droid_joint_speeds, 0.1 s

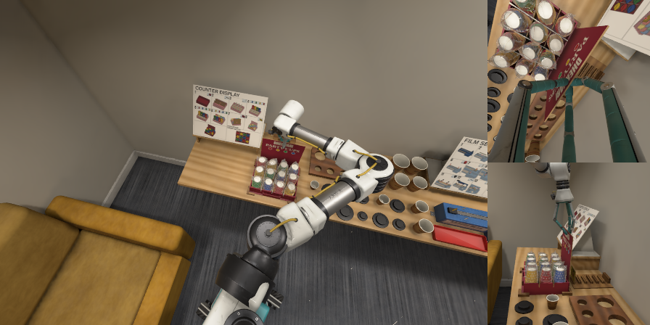R joints 89 123 -100 113 75 -75 66, 179 -759 251, 4 -19 -98, 30 -93 20, 0, tips 0 -7 198, 4 3 199, -4 3 199. Torso joints 515. Base. Head -59 60. Camera 6 -72 1217, 26 -43 -87, -86 -52 0

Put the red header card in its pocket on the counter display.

[-0.01, 0.00, 0.01, 0.03, 0.00, -0.01, 0.03, 0.78, 0.000, 0.000, 0.000, 0.000, 0.000, 0.000, 0.000, 0.000, 0.000, 0.000, 0.000, 0.000, 0.00, 0.00, 0.00]
